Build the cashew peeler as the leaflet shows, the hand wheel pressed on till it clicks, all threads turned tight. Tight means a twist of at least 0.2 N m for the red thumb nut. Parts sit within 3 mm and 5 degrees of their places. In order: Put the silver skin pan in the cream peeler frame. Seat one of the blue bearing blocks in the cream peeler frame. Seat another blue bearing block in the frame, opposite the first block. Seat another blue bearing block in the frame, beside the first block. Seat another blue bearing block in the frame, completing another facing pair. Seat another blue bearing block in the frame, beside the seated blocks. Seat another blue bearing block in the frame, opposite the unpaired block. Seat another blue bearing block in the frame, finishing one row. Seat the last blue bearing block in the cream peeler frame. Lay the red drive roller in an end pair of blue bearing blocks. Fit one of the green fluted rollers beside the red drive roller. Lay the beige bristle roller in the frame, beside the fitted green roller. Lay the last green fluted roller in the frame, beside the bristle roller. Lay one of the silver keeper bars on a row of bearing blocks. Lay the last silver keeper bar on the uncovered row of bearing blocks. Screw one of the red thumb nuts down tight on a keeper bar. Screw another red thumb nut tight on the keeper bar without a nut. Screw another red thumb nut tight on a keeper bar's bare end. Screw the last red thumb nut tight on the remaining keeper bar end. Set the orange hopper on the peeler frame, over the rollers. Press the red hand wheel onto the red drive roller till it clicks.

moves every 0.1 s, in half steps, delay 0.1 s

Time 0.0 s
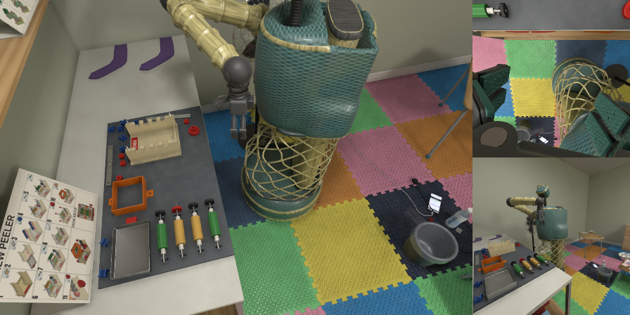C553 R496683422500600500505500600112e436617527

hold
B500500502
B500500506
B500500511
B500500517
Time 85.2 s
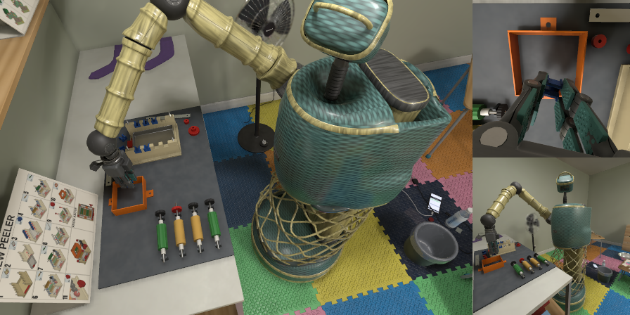C553 R387721391499600499503501600023e448589462

R532486596502484499500
R532486596502484499500e530480590
R535484596502484499500e532484593
R533484594500484500500e537484589
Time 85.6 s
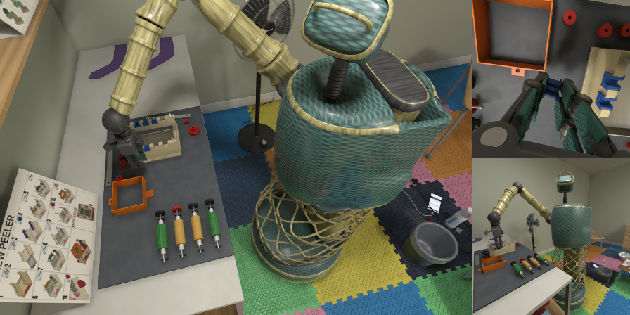C553 R394717412499600500490500600023e454583481

R533486594502484499500e538488588
R530490587502486499500
R525496578502488499500
R520504559502490499500
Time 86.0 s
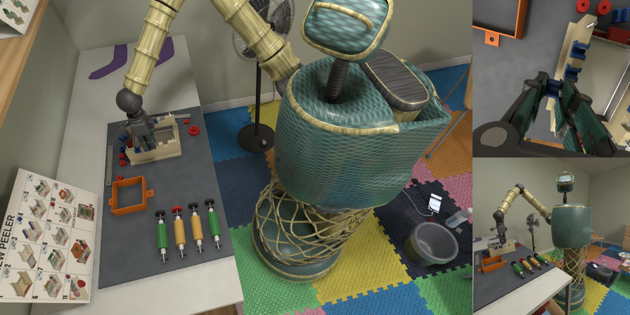C553 R401715432499600499479501598023e462581500

R512516537502494499500
R505518519
R502510506
hold
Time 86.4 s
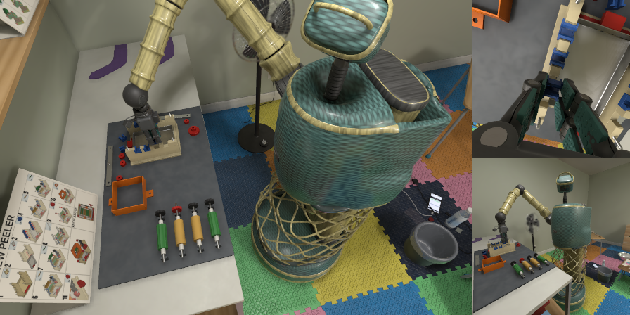C553 R403718440500600500475500597023e465581507

hold
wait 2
R500500500
R500500497
hold
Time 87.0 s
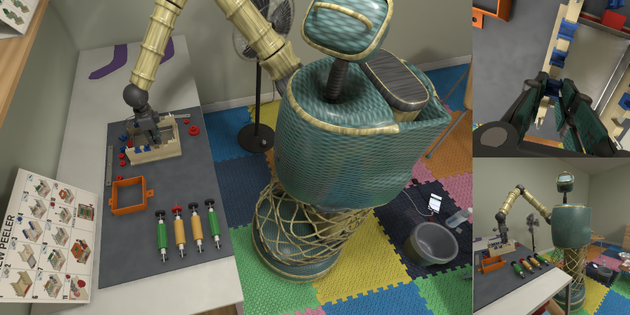C553 R403718440500600500476500597023e465581507

hold
hold
hold
R499502498
R499506498499498498500
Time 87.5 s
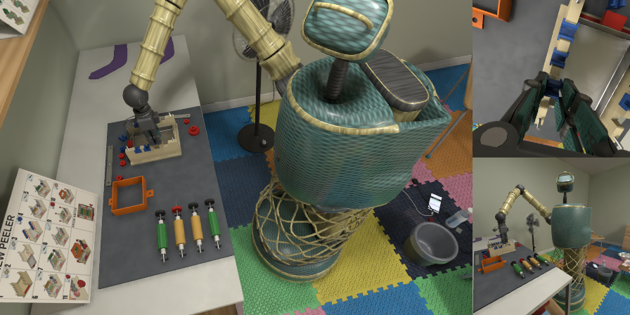C553 R403718439500600500476500597023e465581507

R499508498
R500508500499500498500e494510508
R502508499e494508505
R502508499e494504499
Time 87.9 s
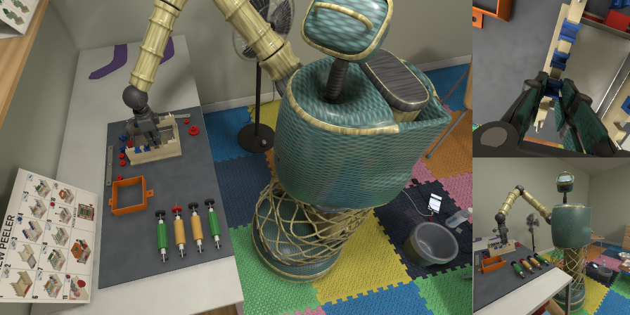C553 R403719439501600499475501597023e463583508

R502510499e495502497
R500510500e495504497
R500510500e495504497
R500510500e495504497
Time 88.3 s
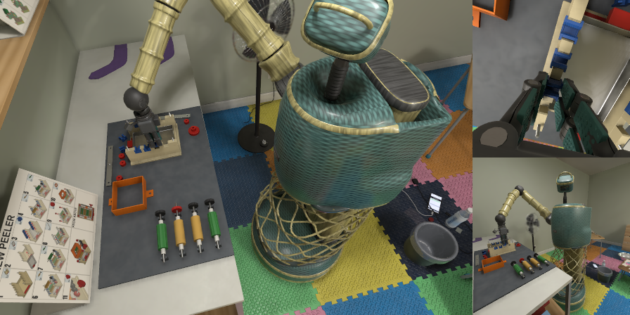C553 R403722439501600499475501597023e462584507

R500510500e495504497
R502510499e495504497
R502510499e495504497
R500508500e495504497
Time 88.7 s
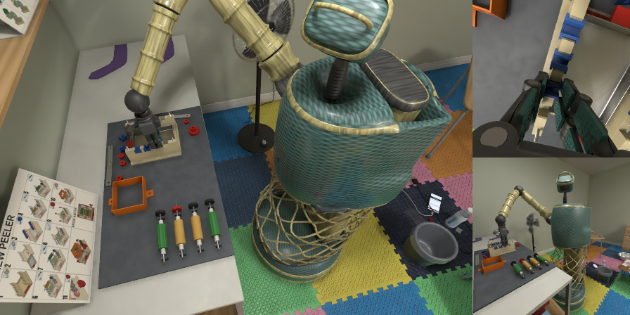C553 R403724439501600499475501597023e461585507

R500508500e496504498
R500506500
hold
R500500500
hold
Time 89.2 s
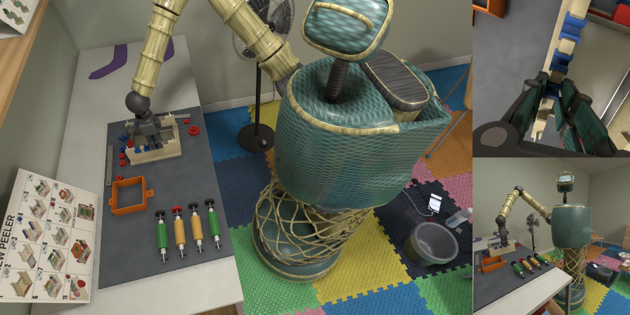C553 R403725439501600499475501597023e460585506

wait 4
R502500499500500500512
hold
hold
hold
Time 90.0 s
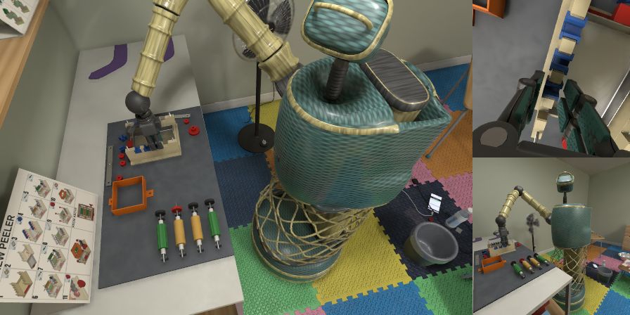C553 R403725439501600499475501597035e460585506

R499486498500502500500
R499462498500506500500
R493442498500522500500
R483430498501546502500e534462488
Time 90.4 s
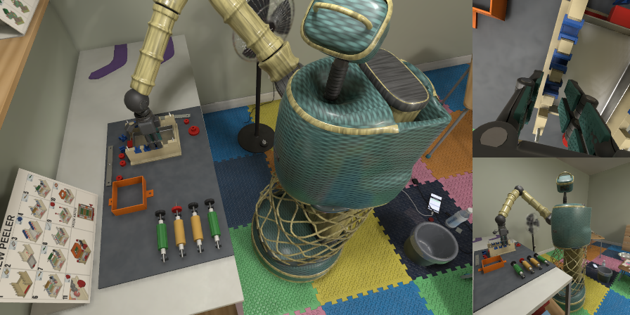C553 R403722439501600499477501597035e462584507

R466438499502560499500
R448456499502566499500
R432480499502566499500
R426500498500566500500e474504443
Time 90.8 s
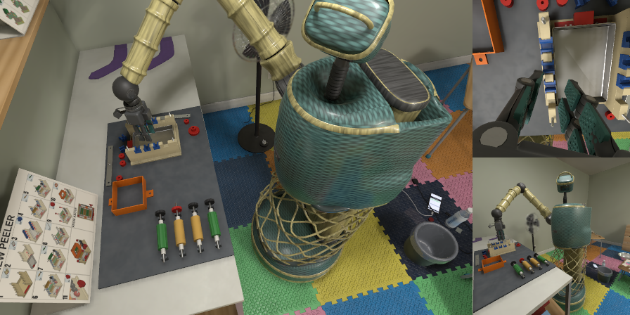C553 R396709439501600499519501598035e467577501

R427514503501566502500e468512446
R428520510501566502500
R429520517501566502500
R431522523500566500500
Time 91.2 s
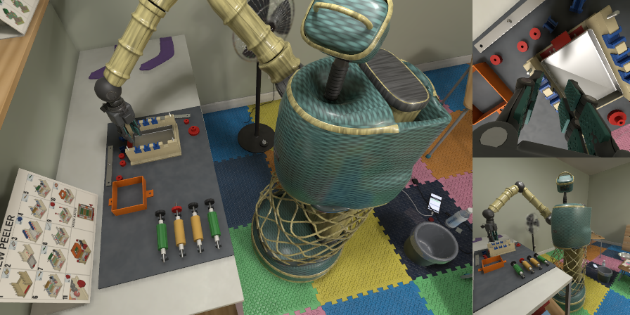C553 R379711440500600499564501577035e461579489

R434522530500566500500e468524464
R438522538501566502500e470524470
R444522546501566502500e473524473
R448522547503566500500e474526475
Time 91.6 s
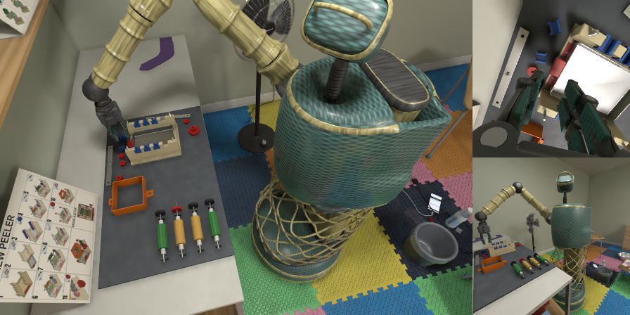C553 R363716448500600499596500529035e452585479

R451528548503566500500e473530476
R457540546501566502500e468534474
R465550539501564502500
R473558530500562500500
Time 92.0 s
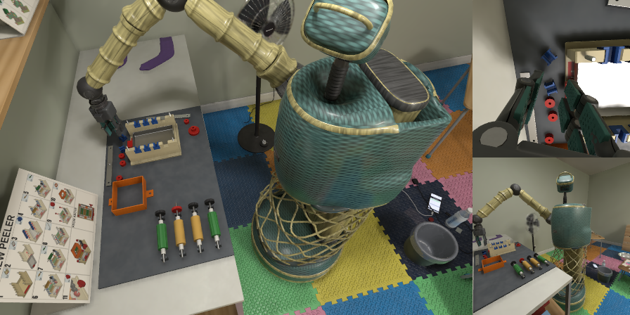C553 R354722457500600500599500485035e447591475

R482560520500554500500
R492552509501540502500
R498532501501524502500
R502512499
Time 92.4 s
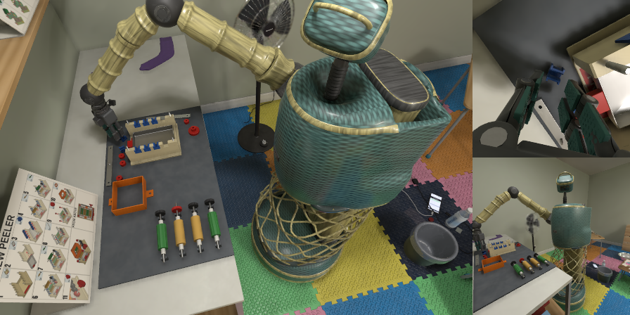C553 R349735461500600499585499447035e440599469

hold
hold
hold
R503512500
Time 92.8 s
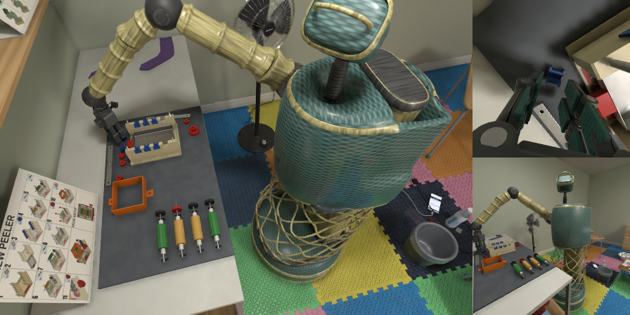C553 R349737461500600500583500444035e440600468

R505524503
R504530502
R500526500
R500514500
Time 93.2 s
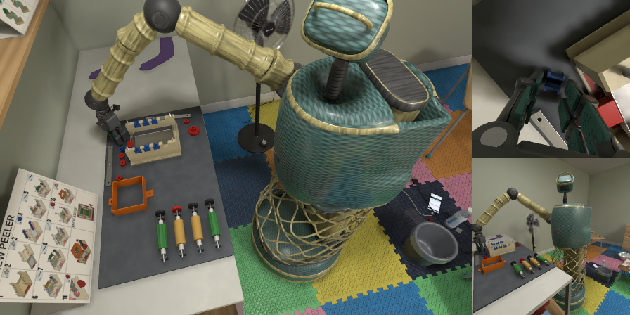C553 R350742462500600500583500444035e438602468

hold
hold
hold
R502500499500500500477
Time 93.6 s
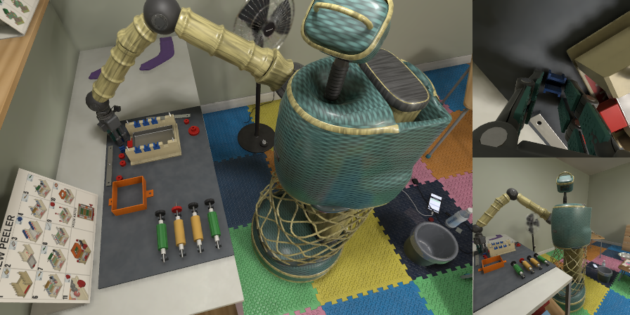C553 R350743462500600500583500444035e438603468

hold
hold
R499498498
R499494498
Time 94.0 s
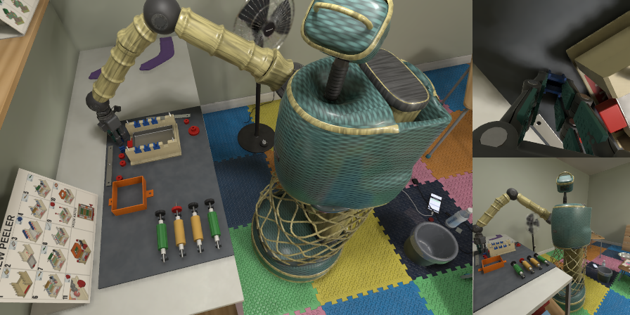C553 R350743462500600500583500444022e438603468

R500474500e509486505
R500448500e519470508
R502422499500498500500e529456507
R504408499500490500500e534452511
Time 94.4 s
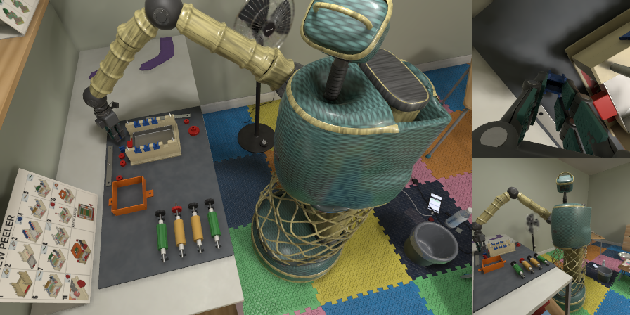C553 R350735462500600500583500444022e440600468

R506412501500466500500e536456525
R511424504502444499500e531462541
R519434508502434499500
R528438508499434498500
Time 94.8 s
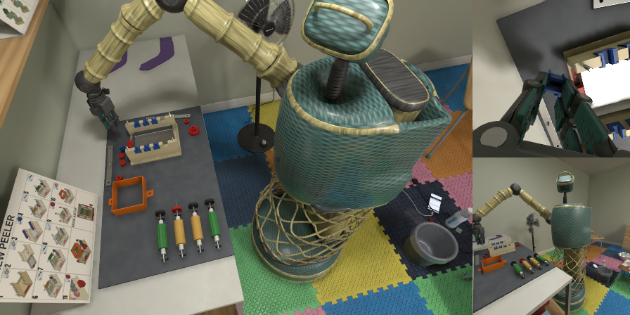C553 R352717462500600500596500472023e448590474

R543446511499434498500
R554458515500434500500
R562478519500434500500e546474571
R566494521500432500500e541484578
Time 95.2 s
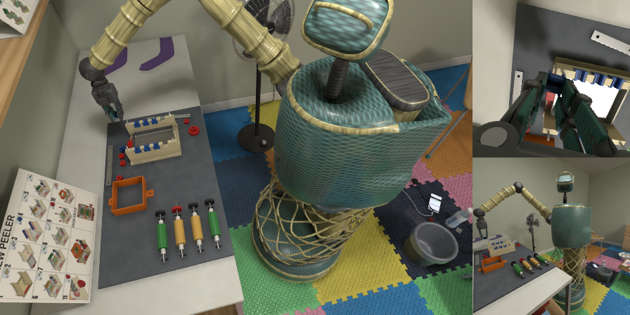C553 R362706466499600500598501522023e457581486

R567504522499432498500e538490575
R568506519500434497500e537494570
R569506518502434499500e538496572
R569506521500434500500
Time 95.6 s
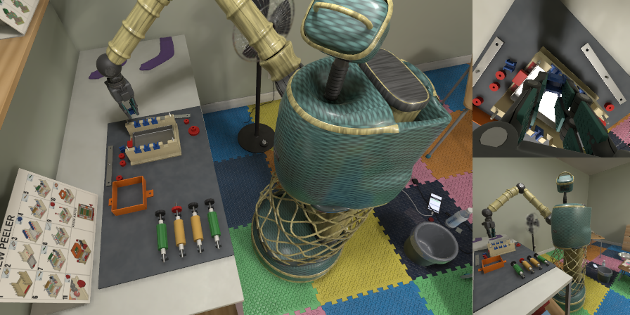C553 R376707470500600500574500568023e466578503

R569506521499434498500
R569508521499434498500
R568510519500434500500e541512572
R566514521500434500500e538518572
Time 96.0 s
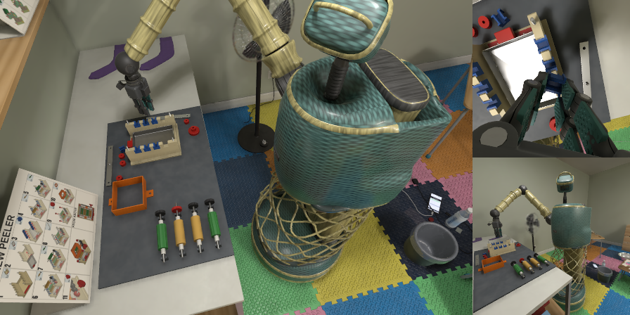C553 R393709476499600500524500597023e478579523

R562522519502434499500e532524567
R555532517502438499500e521528560
R537538511500456500500
R518536503500474500500
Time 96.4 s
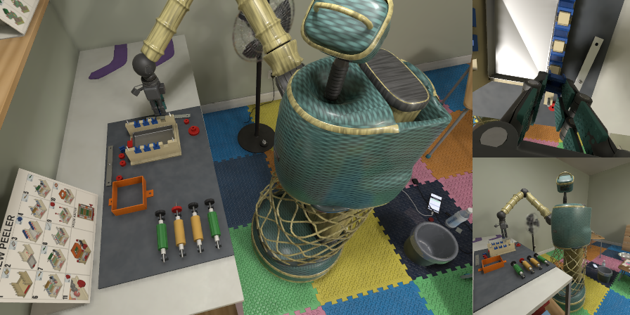C553 R405716480499600500481500598023e482585536

R506522501502488499500
R502506499
hold
R502498499498500501500
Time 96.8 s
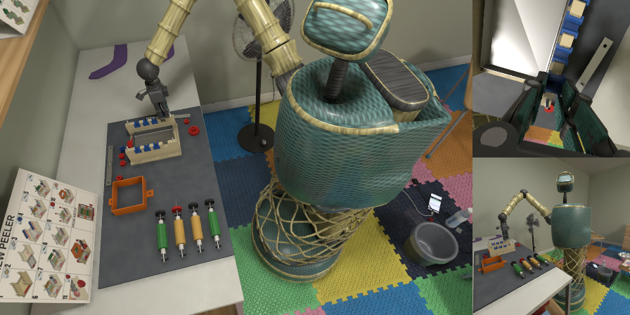C553 R406719480500600501475499597023e481586536

hold
hold
R500502500
R501506502500500497500
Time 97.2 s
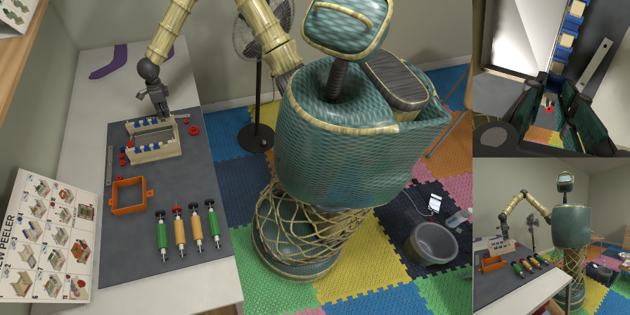C553 R406719480499600500475500597023e481586536

R503508500
R500506500
R499506498
R500508497
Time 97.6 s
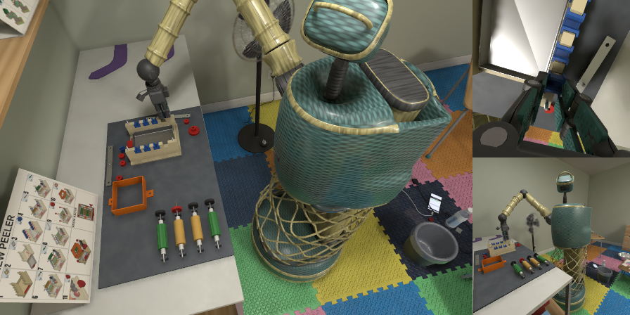C553 R406720480501600500475500597023e480587536

R502510499
R500510500
R500510500
R502510499e495508504
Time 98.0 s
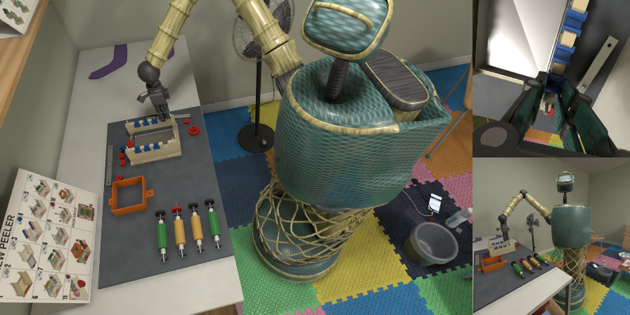C553 R406723480501600500475500597023e479587536

R502510499
R500510500
R500510500
R499508498
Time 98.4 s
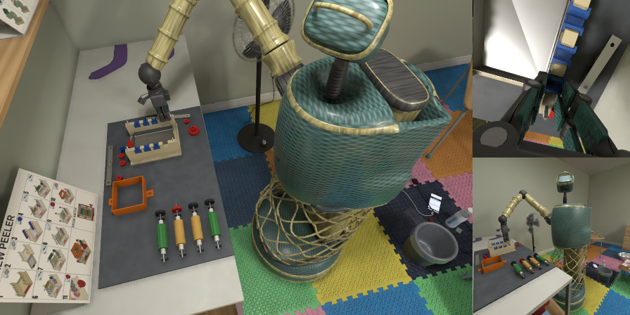C553 R406725480501600500475500597023e478589536

R502506499
R500506500
hold
R500500500
hold
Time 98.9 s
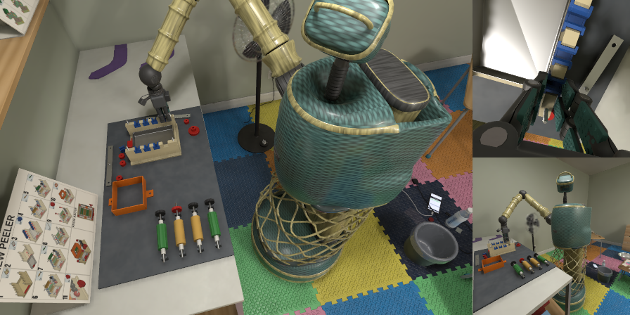C553 R406726480500600500475500597023e477589535

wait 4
R500500497500500500510
R500500497500500500508
hold
hold
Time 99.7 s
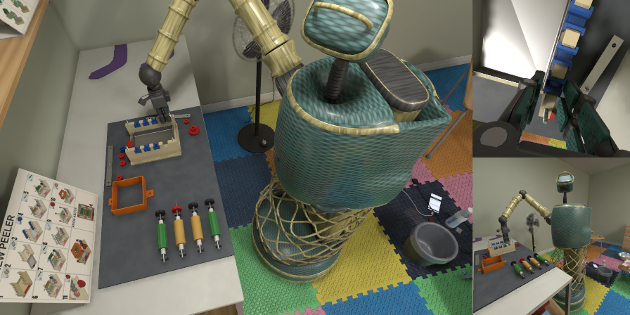C553 R406726480500600500475500597031e477589535

R500492500
R496468498
R485450491500490500500
R461448475497464500500
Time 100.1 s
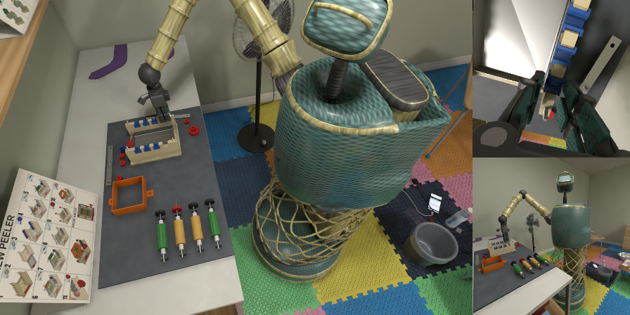C553 R405724480501600500475500597031e478588535

R438458463496442498500e471538516
R423476457496434498500e451550507
R419486455496432498500
R419490452495432497500
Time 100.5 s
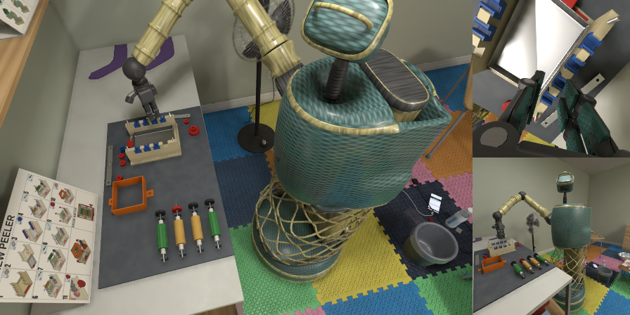C553 R393714473502600498441502581031e473594537

R418490451495432497500
R417494452496432498500e433546462
R417496452497432497500e433546456
R418498454497432497500
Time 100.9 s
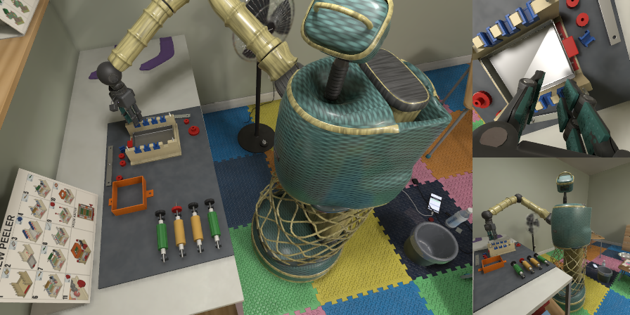C553 R375712463507600498409507541031e459604530

R421510454497434497500
R430534459499434498500
R444556466500434497500
R462570479500436497500e454558463
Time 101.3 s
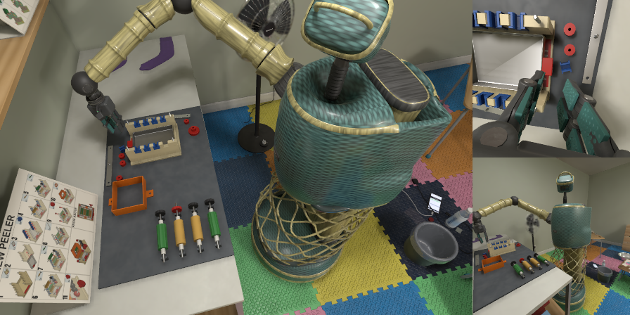C553 R358715453511599501401511491031e444614517

R479574487502444499500e465556480
R492562496500460500500e478540489
R499544498500474500500e488524495
R502522499
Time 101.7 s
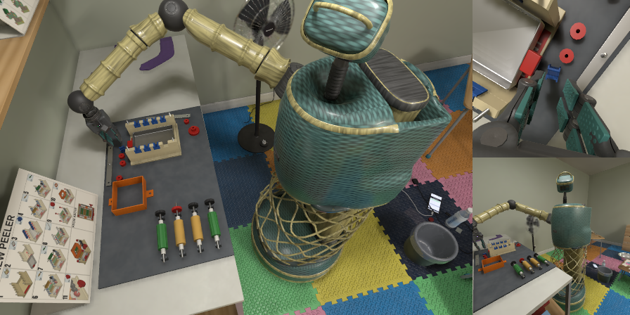C553 R352730449513599507414514452031e436626511

hold
hold
hold
hold
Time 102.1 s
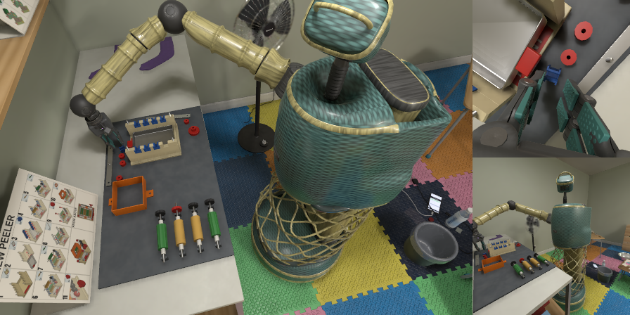C553 R352733449512599507416514448031e435627510

R503520500500498500500
R504538502
R505544503
R504536502
